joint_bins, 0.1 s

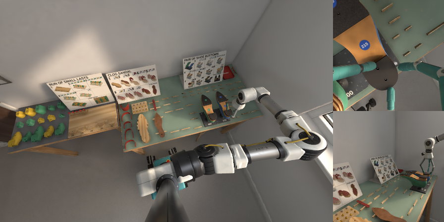R joints 40 112 -63 99 -84 65 -33, 287 -651 936, 0 -15 -99, -91 -41 7, 51, tips 0 -33 198, 24 14 198, -27 21 198. Torso joints 378. Base. Camera 48 -23 1880, 39 -12 -91, -29 -96 0

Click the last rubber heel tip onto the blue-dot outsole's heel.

128 129 129 129 129 129 128 53 128 128 128 128 128 128 128 128 128 128 128 128 128
